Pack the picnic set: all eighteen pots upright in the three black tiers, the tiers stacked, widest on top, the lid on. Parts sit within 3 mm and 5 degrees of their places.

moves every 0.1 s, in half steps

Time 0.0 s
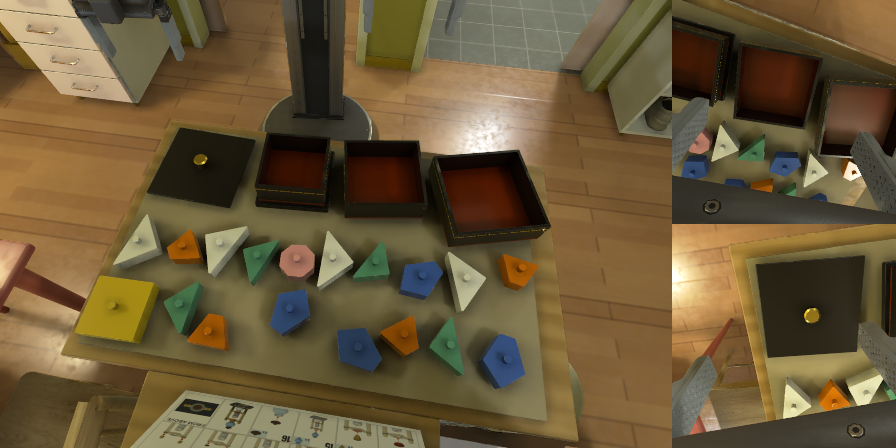C562 R416610388500600500600500495110e384529441 L526589376500600500600500495110e552519434

hold
B500500505
B500500519
L502500501 B500500537
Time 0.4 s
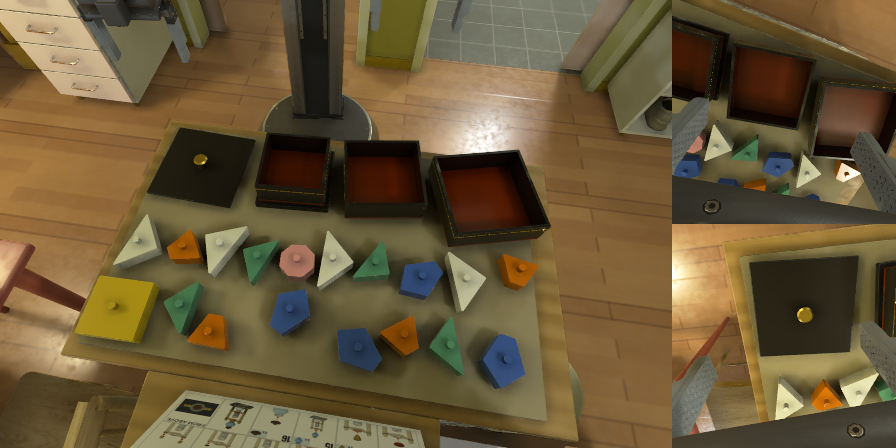C562 R419610387500600500600500497110e386529438 L528589377500600500600500497110e554519436

R507498500 L507500500 B500500552
R510498499 L511500502 B500500561
B500500564
B500500560
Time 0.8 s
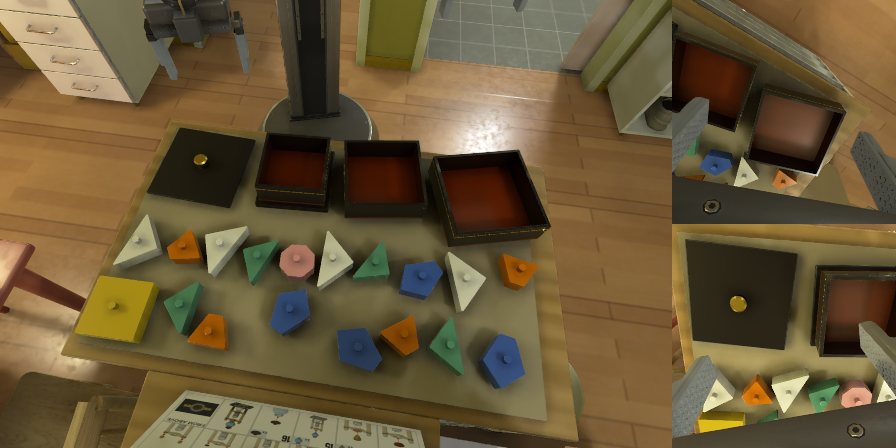C562 R450610377500600500599500517110e403529423 L559589390500600500599500517110e570519450

B500500549
B500500534
L494500499 B500500518
R496500500 L495500497 B504500504
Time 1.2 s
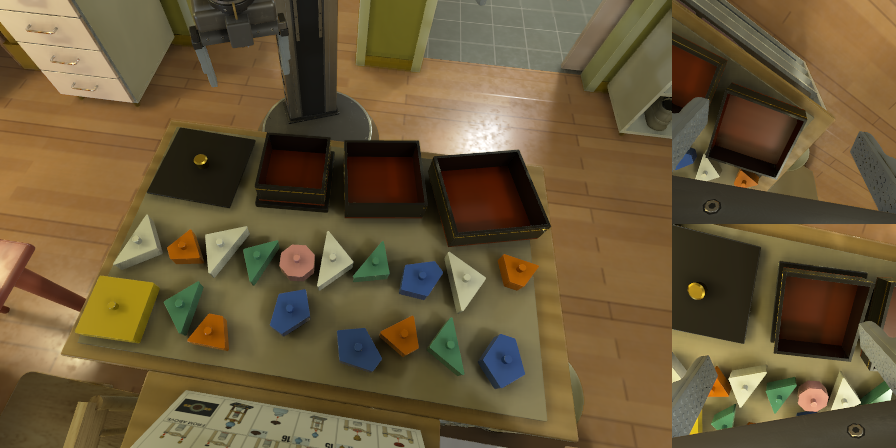C562 R463610375500600500597500525110e416529415 L571589397500600500597500525110e578519461

R493500500 L495500497 B515500499
B528500499
B540500500
B550500500
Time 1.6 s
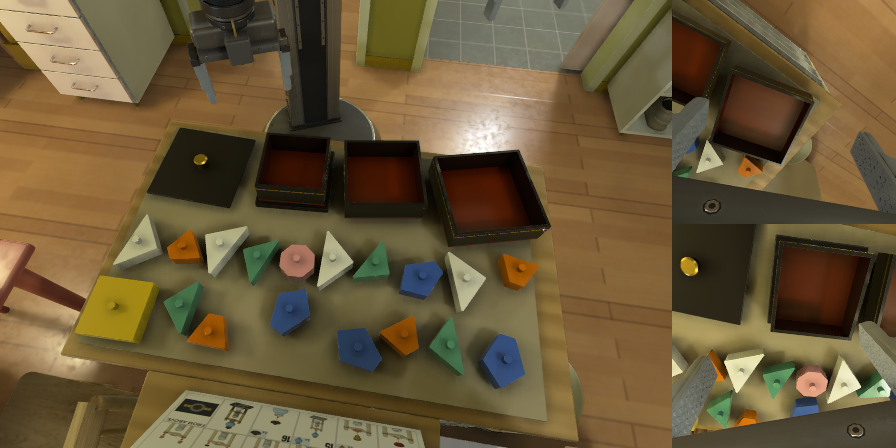C562 R465610362500600500597500525110e418529405 L573589384500600500597500525110e580519450

R504504493 B557500500
B560500500
B560500501
B557500501
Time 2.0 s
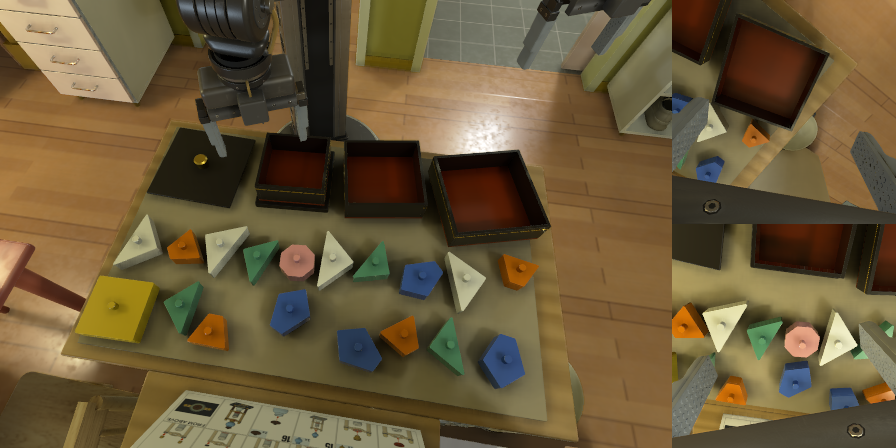C562 R471610339500600500597500525110e424529380 L579589361500600500597500525110e587520425

B550500500
B541500500
B529500500
B516500500
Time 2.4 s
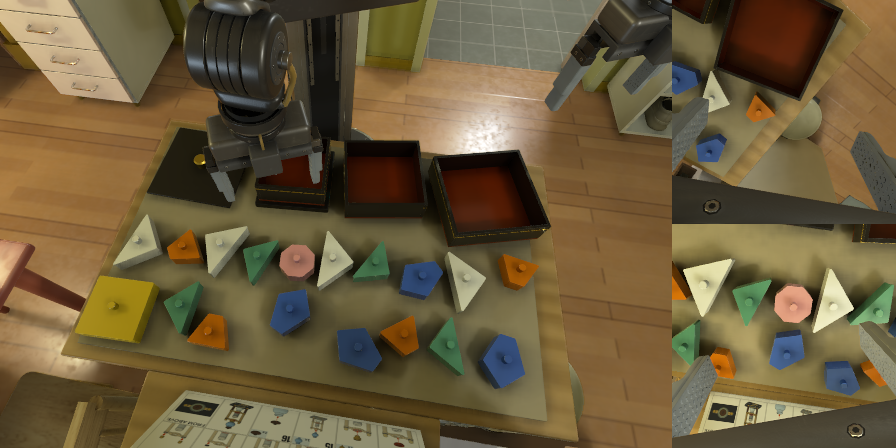C562 R476611320500600501597500525110e429529362 L584590342500600501597500525110e591520407

B505500497
B501500485
B501500468
R496502500 L495500497 B503500452
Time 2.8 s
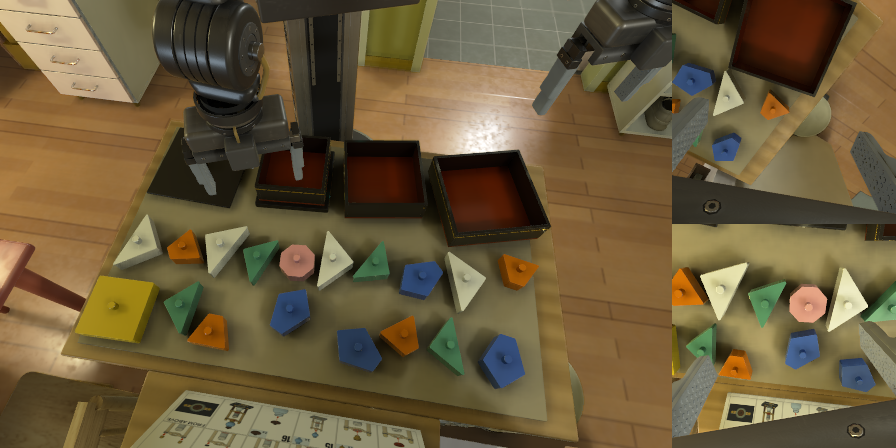C562 R467610322500600500598500519110e425529363 L576589337500600500598500519110e589519401

R491504495 B504500441
L491500495 B505500436
B505500436
B504500441
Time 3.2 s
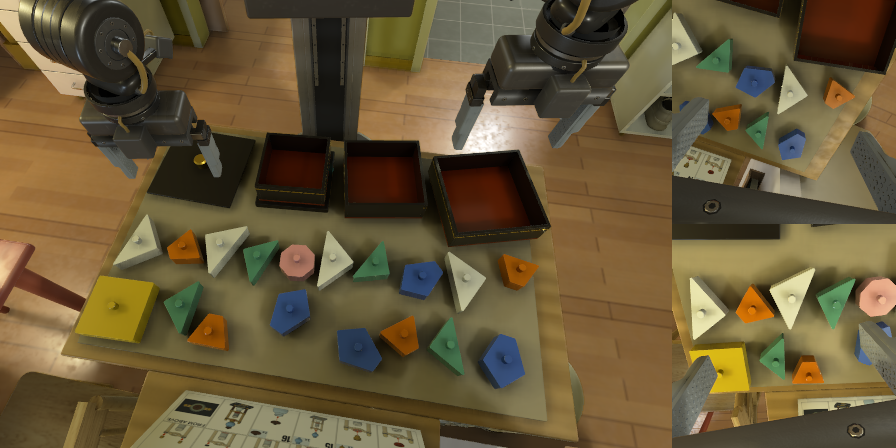C562 R438610327500600500600500500110e405529377 L547589321500600500600500500110e573520383

B503500451
B502500465
R503500499 L504502500 B502500482
R505500499
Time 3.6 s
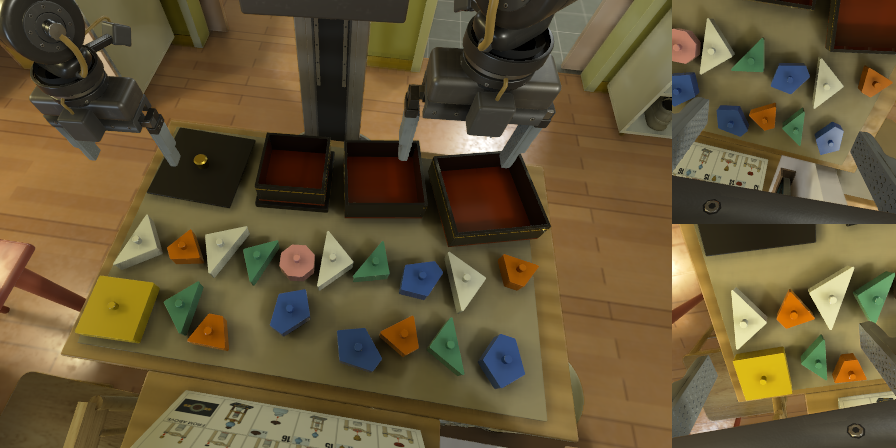C562 R425610333500600500600500491110e395529386 L534589316500600500600500491110e563520374

L509500501
hold
hold
hold
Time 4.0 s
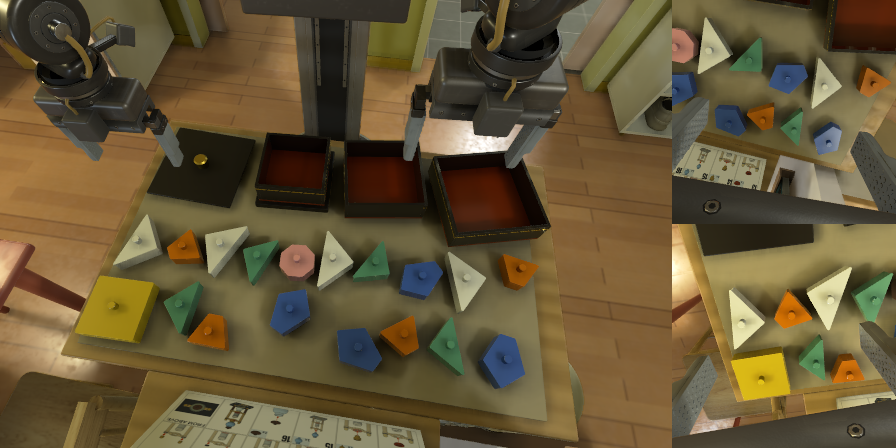C562 R426610332500600500600500491110e395529386 L535589317500600500600500491110e564519374

hold
hold
hold
hold
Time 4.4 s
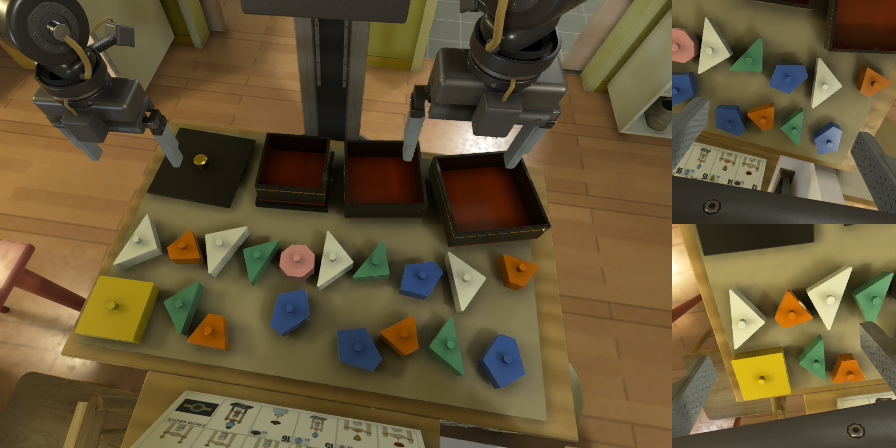C562 R426610332500600500600500491110e395529386 L535589316500600500600500491110e564519374

hold
hold
R500506500 L500506500
R500520500e500520500 L500520500e501518498
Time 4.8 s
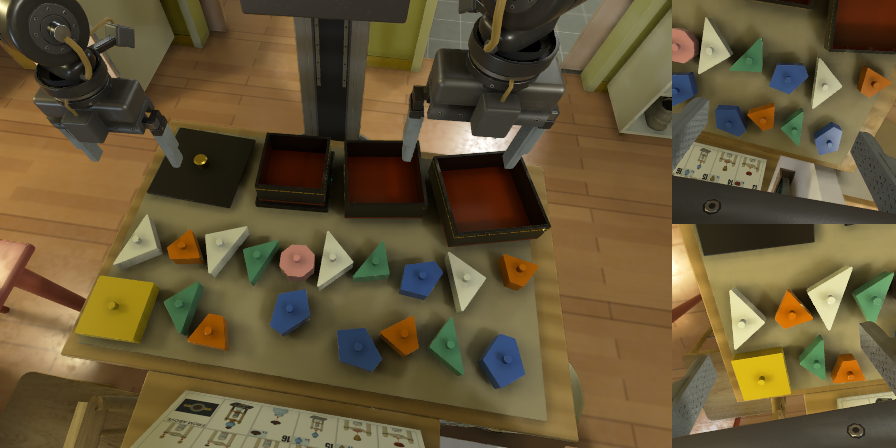C562 R426610332500600500600500491110e395529386 L535590316500600500600500491110e564520373

R500536500e500536500 L500536500e500536500
R500546500e500546500 L500546500e500546500
R500546500e500546500 L500546500e502544501
R500538500e502540501 L500538500e496542502
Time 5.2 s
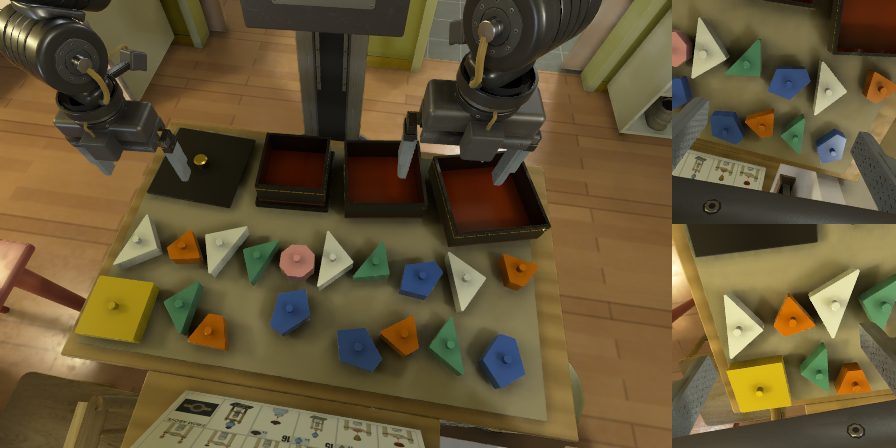C562 R426619332500600500600500491110e395537386 L535598316500600500600500491110e564528373

R500522500e502526501 L502520501e496526502
hold
R501498503
hold
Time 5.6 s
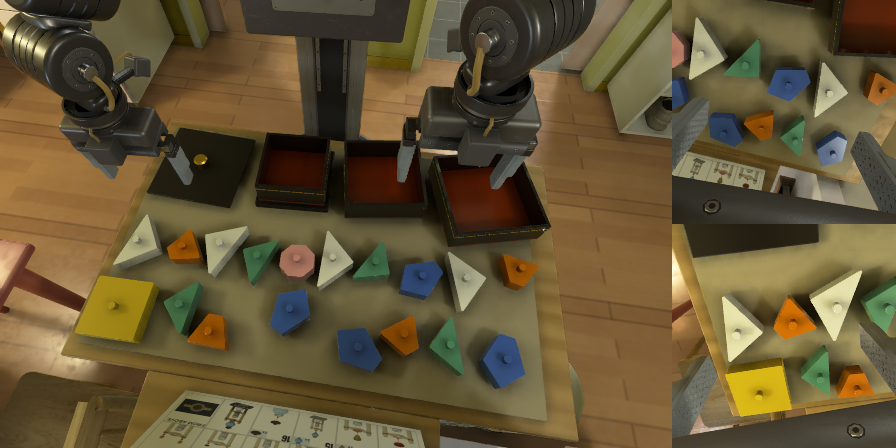C562 R426622332500600500600500491110e395540386 L535601317500600500600500491110e564531374

L500502500
hold
R502506497500496500460 L501506498500502500460
R510518495500486500460 L509520496500510500460
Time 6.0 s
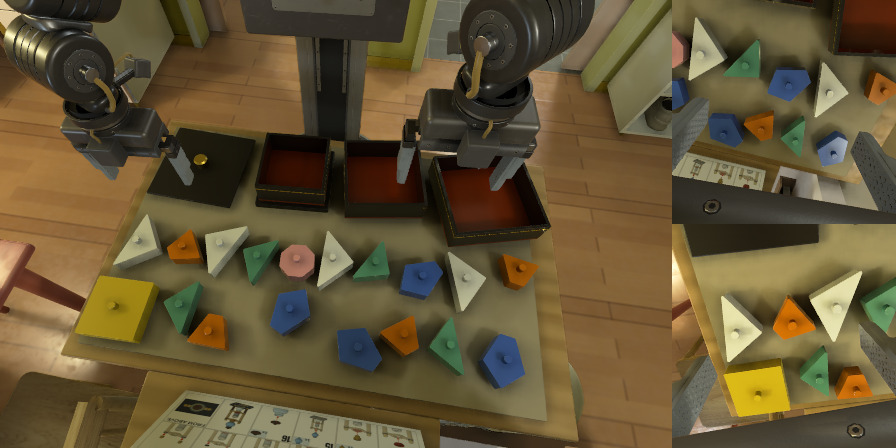C562 R426623332500600500600500493107e395540386 L535602316500600500599500490103e564531373

R518534490500476500460 L519538493500518500460e520510494
R526548485500468500460 L529560487500528500460
R529556483500462500460 L534576483500536500460
R529556483500460500460 L537584482500538500463
